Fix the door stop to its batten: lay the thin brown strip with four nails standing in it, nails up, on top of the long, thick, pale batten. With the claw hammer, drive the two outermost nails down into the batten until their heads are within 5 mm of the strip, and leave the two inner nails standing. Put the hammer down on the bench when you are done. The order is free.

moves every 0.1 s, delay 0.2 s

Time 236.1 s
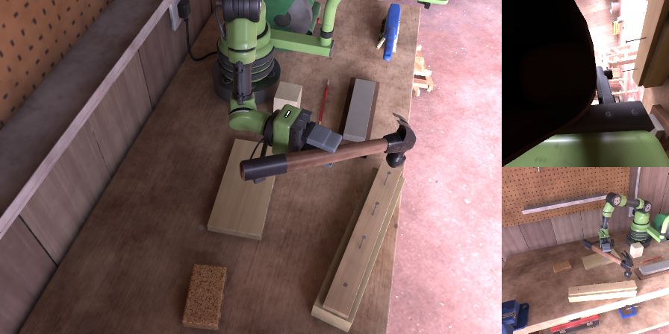C552 R541657382588505452495600500032

R501543499496500513500
R501529500498500508500
R498455502504500483500
R499473502503500491500
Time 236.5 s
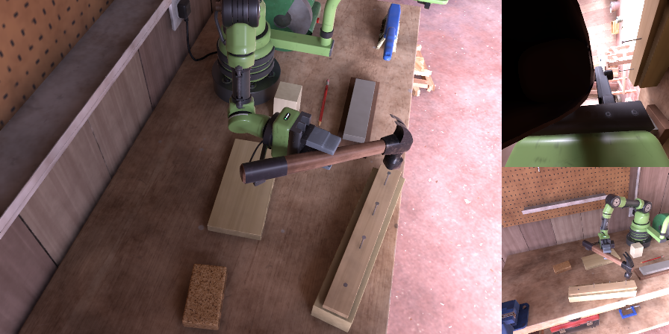C552 R541657383588503453497600500032

R501543499496501514500
R501529500498500508500
R499455501504499483500
R499473501503499491500
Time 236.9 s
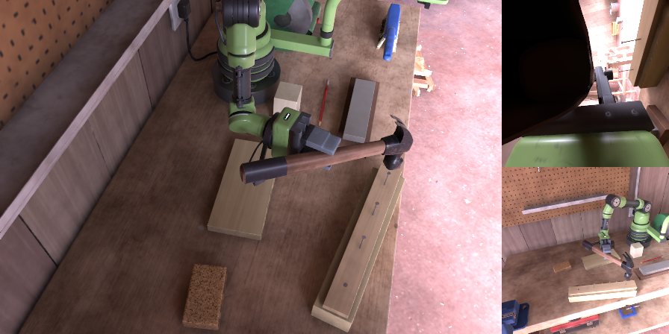C552 R541657383588503452497600500032

R501542499496501514500
R501529500497501508500
R498447502504500480500
R497410503508498470500
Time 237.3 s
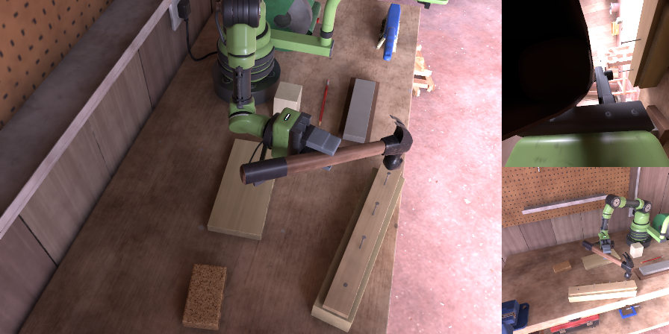C552 R541658382587504452495600499032

R497428501506499475500
hold
hold
R500496500
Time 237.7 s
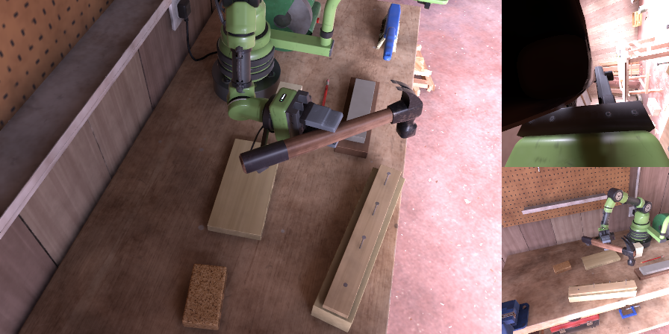C552 R540636383587486452519598506032

hold
R501529499498501508500
R504593496493503530500
R504596497494503531500
